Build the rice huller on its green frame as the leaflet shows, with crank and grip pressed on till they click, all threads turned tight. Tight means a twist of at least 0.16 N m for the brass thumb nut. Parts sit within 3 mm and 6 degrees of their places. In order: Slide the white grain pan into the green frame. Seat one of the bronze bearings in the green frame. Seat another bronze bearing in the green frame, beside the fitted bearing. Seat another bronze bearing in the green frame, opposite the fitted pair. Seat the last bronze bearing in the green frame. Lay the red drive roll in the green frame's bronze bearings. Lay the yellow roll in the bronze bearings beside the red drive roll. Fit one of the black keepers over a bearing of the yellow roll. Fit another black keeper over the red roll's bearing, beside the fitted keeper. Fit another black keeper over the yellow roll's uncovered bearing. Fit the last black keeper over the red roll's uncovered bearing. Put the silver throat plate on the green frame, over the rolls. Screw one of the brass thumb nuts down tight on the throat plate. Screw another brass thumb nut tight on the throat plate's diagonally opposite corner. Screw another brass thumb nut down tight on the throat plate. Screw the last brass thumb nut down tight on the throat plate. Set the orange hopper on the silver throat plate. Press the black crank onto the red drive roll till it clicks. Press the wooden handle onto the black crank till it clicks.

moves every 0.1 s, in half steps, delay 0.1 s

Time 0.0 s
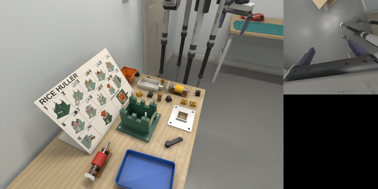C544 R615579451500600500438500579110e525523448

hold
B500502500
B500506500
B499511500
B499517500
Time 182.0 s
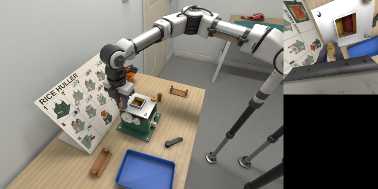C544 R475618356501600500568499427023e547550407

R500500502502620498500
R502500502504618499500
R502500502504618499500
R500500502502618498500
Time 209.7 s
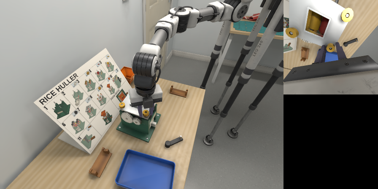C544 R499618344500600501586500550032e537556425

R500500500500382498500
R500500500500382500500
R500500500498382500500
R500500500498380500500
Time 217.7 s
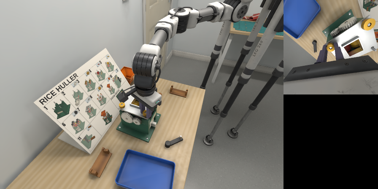C544 R499618344500600501441500581023e537556425

R500500500502614502500
R500500500502618502500
R500500500502618500500
R500500500502618500500
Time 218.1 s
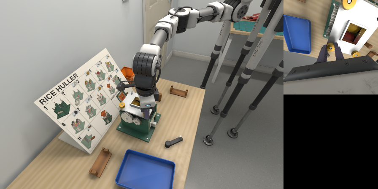C544 R499618344500600500519500598023e537556425

R500498502502620500500
R500498502502620500500
R500498502502618500500
R500498502502618500500
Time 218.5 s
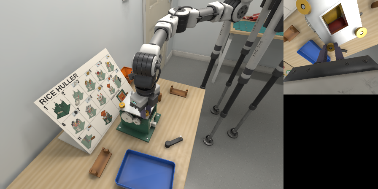C544 R499618344500600500580500560023e537556425

R500498502504620501500
R500498502504620501500
R500498502502618500500
R500498502502618500500
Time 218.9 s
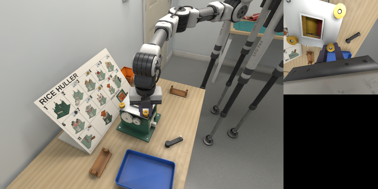C544 R499618344500600500598500479023e537555425

R500498502502618500500
R502498502502620500500
R502498502502620500500
R502498502502618500500e500502500
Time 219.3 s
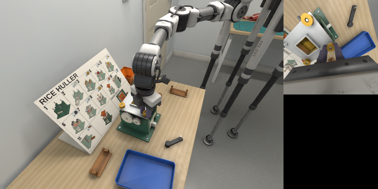C544 R499618344500600500549500413023e537554425

R502498502502618500500
R502498500502618500500
R502498500502620500500
R502498500502620500500
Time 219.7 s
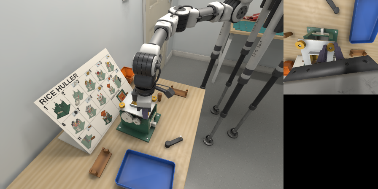C544 R499618344500600500468500405023e537555426

R502498500502618498500
R502498500502618498500
R500498500502618498500
R500498500502612498510
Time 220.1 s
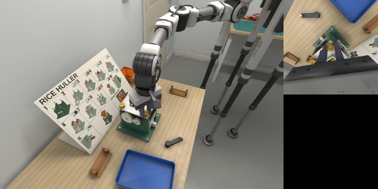C544 R499618344499600500408499461023e537554425

R500498500502572500509
hold
R500498500500504498500
hold
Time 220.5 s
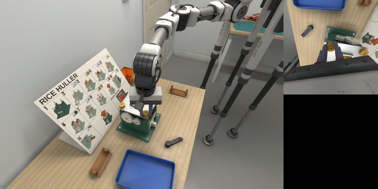C544 R499618344500600500400500503032e537554425

hold
R500500500502492500500
R500500500500450500500
R502500500500404500500
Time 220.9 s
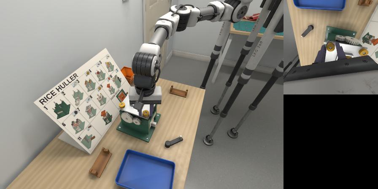C544 R499618344500600501401500489032e538554424

R500500500500380500500
R500500500500376500500
R500500500498374498500
R500500500498374498500
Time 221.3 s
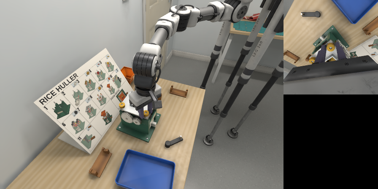C544 R499618344500600501435501424032e538554425

R500500500498374500500
R500500500498374500500
R500500500500374500500
R500500500500374500500
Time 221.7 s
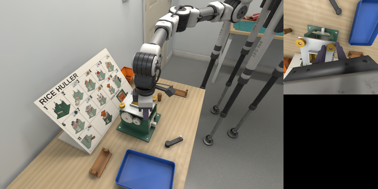C544 R499618344500600501530501405032e537555425

R500500500500374500500
R500500500498374498500
R500500500498374498500
R500502500498382500500
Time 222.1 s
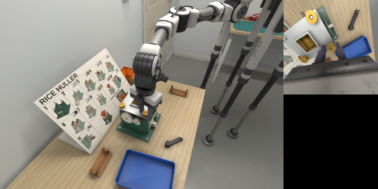C544 R499618344500600501593500464032e537555425

R500500500500424500500
R500500500500470500500
hold
hold
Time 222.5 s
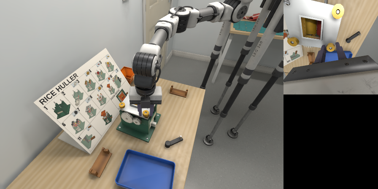C544 R499618344500600501600500497032e537555425

R500500500500500500468
hold
hold
hold
hold
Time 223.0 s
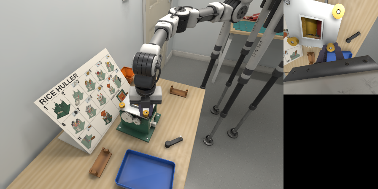C544 R499618344500600501600500497023e537555425

hold
R500500500500508500500
R500500500500540500500
R500500500500578500500
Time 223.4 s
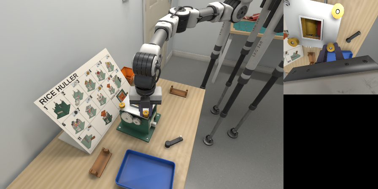C544 R499618344500600501599500486023e537555425

R500500500502598500500
R500500500502602500500
R500500500502602500500
R500500500502602500500
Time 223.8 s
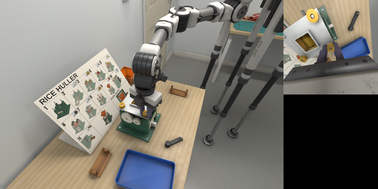C544 R499618344500600500566500425023e537555425

R500500500502602502500
R500500500502602502500
R500500500502602500500
R500500500502604500500
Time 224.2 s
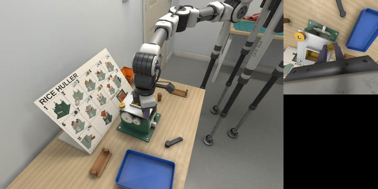C544 R499618344500600500490500400023e537555425

R500500500502604500500
R500500500502602500500
R500500502502602500500e499506496
R500500502502596500500
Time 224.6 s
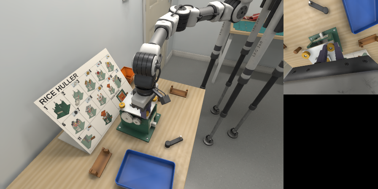C544 R499618344500600500427500432023e537555425

R500500500502564500500
hold
hold
hold
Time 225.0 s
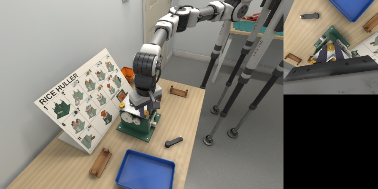C544 R499618344499600501416500446024e537555425

R500500500500504498510
R500500500500504498508
hold
hold
R502494500
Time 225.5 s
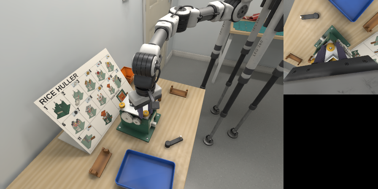C544 R499618344500600501415501447032e538555425

R502486500
R499472504
R499458508
R495454526500506500500
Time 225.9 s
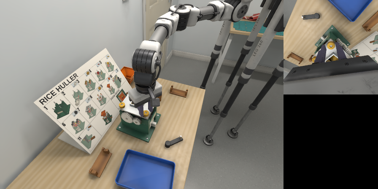C544 R499611345500600501415501447032e537552426

R490462553498514500500
R484476585498522500503
R482486608498526500500
R481494623498530500500
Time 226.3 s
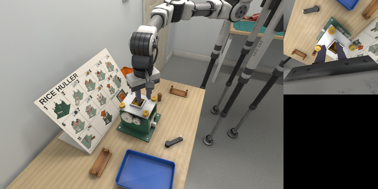C544 R497607360500600499409500459032e531548444

R480498627496530497500
R480498627496530497500
R480498627498532498500
R481498625498532500500
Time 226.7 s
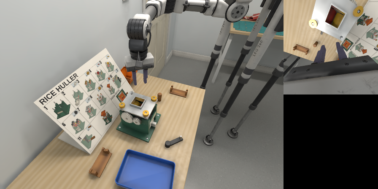C544 R492607390500600497401500484035e528546471

R479500624498530500500
R475502623498530500500
R468506618496532499500
R461512613496534499500
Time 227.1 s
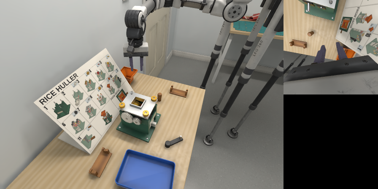C544 R488607412499600494400499503035e532545493

R451518607496534499500
R445524598496532499500
R443528589496530501500
R439532576496528501500
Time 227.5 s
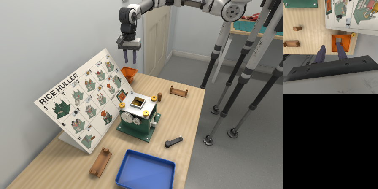C544 R477612432497600491403500526035e537548506

R438536560498522502500
R436542539498516500500
R435546522500510500500
R436548514500508500500
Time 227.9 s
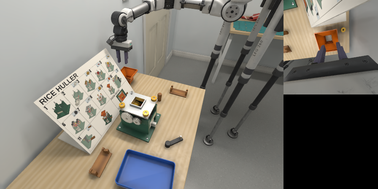C544 R464620442497599490408501538035e536553504

R441546511500506502500
R451538509500506502500
R464526507
R479516504
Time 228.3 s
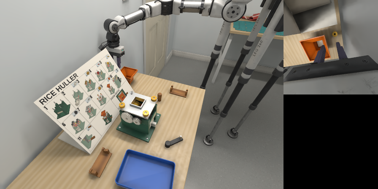C544 R453628444496599490409500542035e533559496

hold
hold
hold
hold
hold
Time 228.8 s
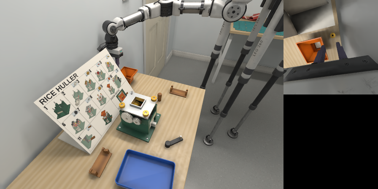C544 R453628445495599490409500542035e532559496

hold
hold
R500498498
hold
R498500498
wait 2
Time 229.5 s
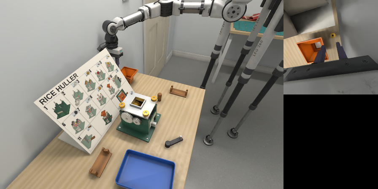C544 R453628444495599490409500542035e532559495

R496504499500498500500
R490508500500494500500
R484520499500488500500
R480532496500484500500
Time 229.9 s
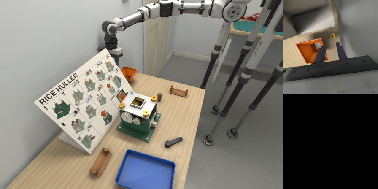C544 R451629444496599490408500539035e532560493

R485546493502488500500
R491554494
R495558493
R497560493
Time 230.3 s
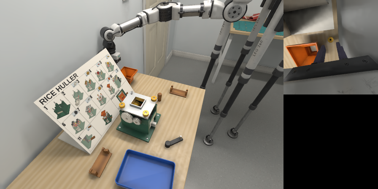C544 R449639443496599491406500533035e530566487

R499558494
R499552496
R501538496
R500524500
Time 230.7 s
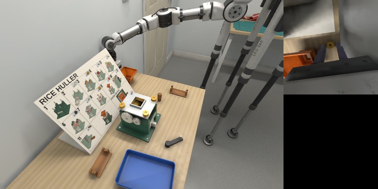C544 R448651442496599491406500533035e530572483

R500512500
hold
hold
R500498500500500500465
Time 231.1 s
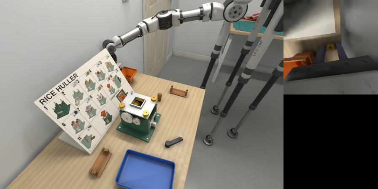C544 R448653442496599491406499533035e531573483

R500500500
hold
hold
hold
hold
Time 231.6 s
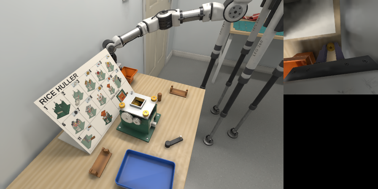C544 R448653442496599491406499533025e531573483

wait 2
R502486502
R501470504
R503444507
R507424507498498500500
R509412508498494500500
